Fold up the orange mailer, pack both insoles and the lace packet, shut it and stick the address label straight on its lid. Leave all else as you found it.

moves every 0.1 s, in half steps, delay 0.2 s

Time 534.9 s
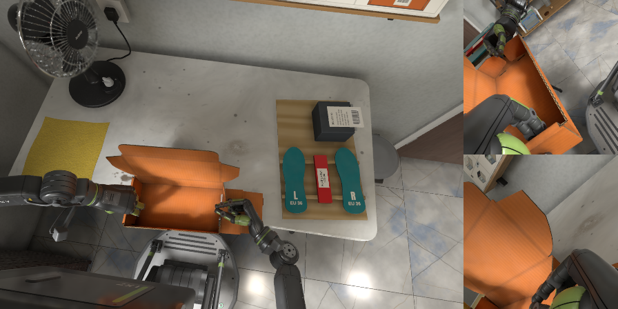C570 R493687271401511512512505599000t515543624i517554626m506544568r490541561l479540555e534648176 L426692274495600500400495508008t515463623i523440624m505440624r490459560l479460554e335619265

L501498511r500499498l500499498
L499500510500504500500
L500500508500504500500t502476489r499499498
L500498508500504500500
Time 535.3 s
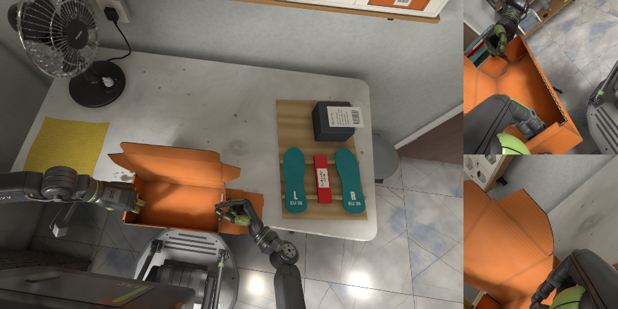C570 R493687271401511512512505599000t515542624i517554626m506544568r490541561l479540555e534648176 L426692276496600500401496511008t515463623i523440624m505440624r490458557l478459552e335618266

L500498508
hold
hold
hold
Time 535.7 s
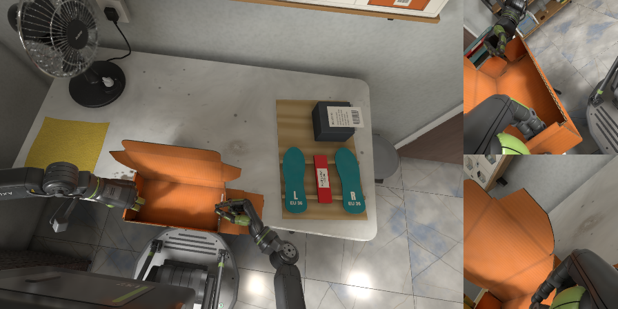C570 R493687271401511512512505599000t515542624i517554626m506544568r490541561l479540555e534648176 L426692278496600500401496513008t515463623i523440624m505440624r490458556l478459551e335618266

L500498500501500498500t503471486i498516494m500515493r500499500
Lt506459474i497523489m499521488
L501500498499500498500t506458473i497524489m499522488
Lt506457472i496525488m498523487l500499499
Rm500500499 L501498498
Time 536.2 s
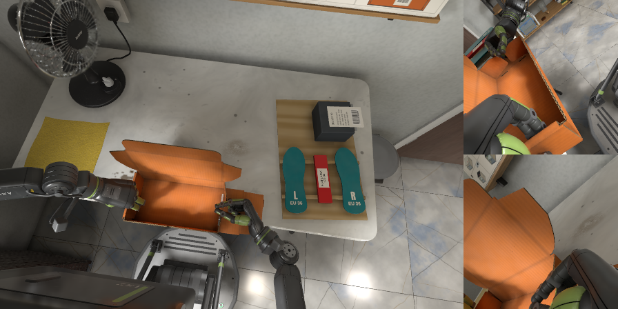C570 R493687271401511512512505599000t515542624i517554626m506544568r490541561l479540555e534648176 L426692278497600500401497513003t515460622i524442624m507442623r490457556l478459551e335618266

L501498498499500498500
L501498498
L501498498501500498500
hold
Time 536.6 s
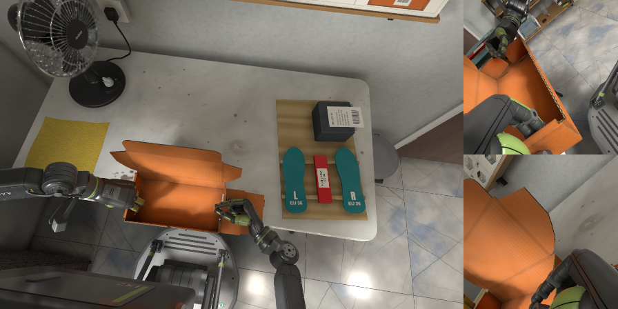C570 R493687271401511512512505599000t515542624i517554626m506544568r490541561l479540555e534648176 L426692277499600500401499513002t515460622i524443624m506443624r490457556l478458551e335618266

L501498498499498498500
Rt500503498
hold
hold
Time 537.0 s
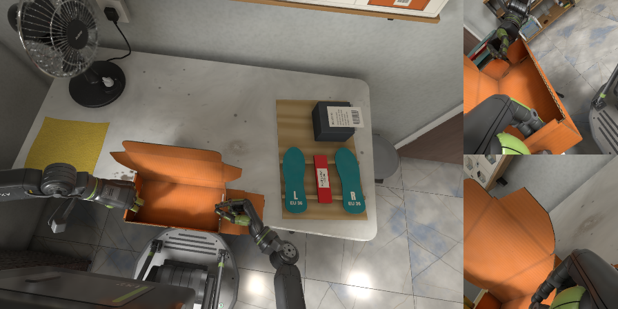C570 R493687271401511512512505599000t515542624i517554626m506544568r490541561l479540555e534648176 L426692277500600500401500512002t515460622i524443624m506443624r490457556l478458551e334617265

Rt500503499
Lt505461475i495521489m499519489r500500499
L502502499500500500500t504467482i496518492m499516492
L503506497t502473487i496514494m499512494
L503510497t501481492i497510496m500509496
L503510497499500502500t500484494i498509497m501508497
